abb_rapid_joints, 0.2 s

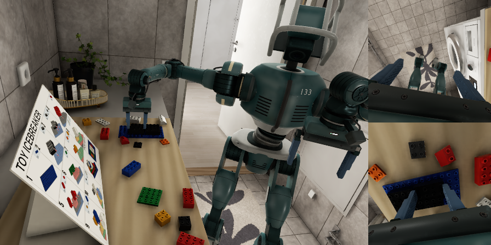R joints 100 120 -96 117 -93 95 -31, 209 -543 59, -1 0 -100, 46 -89 0, 56. L joints 116 26 -95 94 -67 95 -112, 438 79 222, 0 0 -100, 0 -100 0, 110. Torso joints 377. Base. Camera 1032 -122 562, -86 -23 -45, -31 94 12
T_ROB_R: MoveAbsJ [100.3,120.5,-96.3,117.1,-93.4,95.0,-30.9], vmax, fine, tool0;
T_ROB_R: g_MoveTo 56.5;
T_ROB_L: MoveAbsJ [115.7,26.3,-94.5,94.1,-66.6,95.3,-112.0], vmax, fine, tool0;
T_ROB_L: g_MoveTo 110.0;
Set_torso [376.6];
Set_base [0.0,0.0,0.0];

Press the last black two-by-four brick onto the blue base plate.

T_ROB_R: MoveAbsJ [100.5,122.5,-95.4,118.7,-93.1,95.6,-31.3], vmax, fine, tool0;
T_ROB_R: g_MoveTo 47.4;
T_ROB_L: MoveAbsJ [116.3,26.1,-94.1,93.4,-66.0,96.0,-112.2], vmax, fine, tool0;
Set_torso [369.9];
